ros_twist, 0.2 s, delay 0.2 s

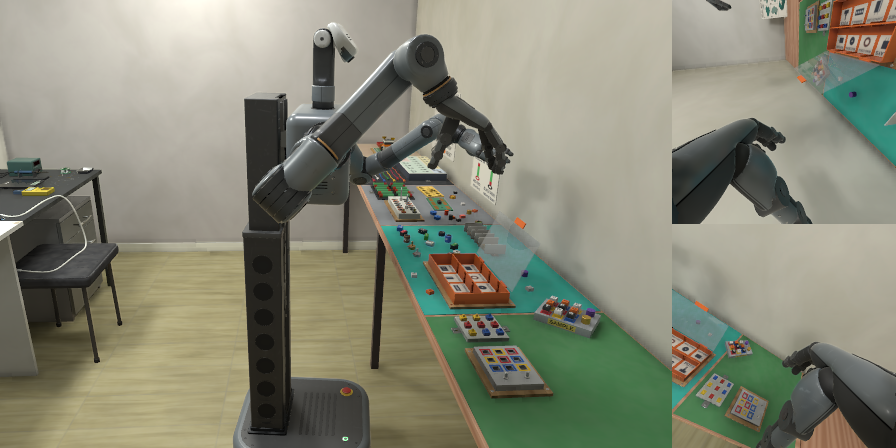R 354 -459 434, 0 0 -100, 100 0 0, 96, tips 17 -13 122, 29 106 123, 6 107 125, -18 107 121. L 607 205 301, 85 9 -52, -18 97 -13, 96, tips 17 13 122, 29 -106 123, 6 -107 125, -18 -107 121. Base. Camera 135 -1417 644, -3 94 -34, 100 4 2

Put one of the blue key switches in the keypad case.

right_twist: {linear: {x: 0.000, y: 0.000, z: 0.000}, angular: {x: 0.00, y: 0.00, z: 0.00}}
right_gripper: {position: 0.096}
right_thumb: {thumb_x: 0.000, thumb_y: 0.000, thumb_z: 0.000}
right_index: {index_x: 0.000, index_y: 0.000, index_z: 0.000}
right_middle: {middle_x: 0.000, middle_y: 0.000, middle_z: 0.000}
right_ring: {ring_x: 0.000, ring_y: 0.000, ring_z: 0.000}
left_twist: {linear: {x: -0.252, y: 0.059, z: -0.134}, angular: {x: -0.26, y: 1.23, z: 0.15}}
left_gripper: {position: 0.096}
left_thumb: {thumb_x: 0.000, thumb_y: 0.000, thumb_z: 0.000}
left_index: {index_x: 0.000, index_y: 0.000, index_z: 0.000}
left_middle: {middle_x: 0.000, middle_y: 0.000, middle_z: 0.000}
left_ring: {ring_x: 0.000, ring_y: 0.000, ring_z: 0.000}
cmd_vel: {linear: {x: 0.000, y: 0.000}, angular: {z: 0.00}}
